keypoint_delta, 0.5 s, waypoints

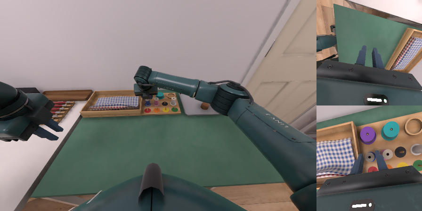R -62 367 487, -3 86 50, 100 -1 9, 34. L -324 284 190, -1 99 15, -4 -15 99, 18. Base. Camera 436, 0 66 75, 100 0 0

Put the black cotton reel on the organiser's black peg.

R567481502500499500500499500 L500500498499499504499500504 B500500500
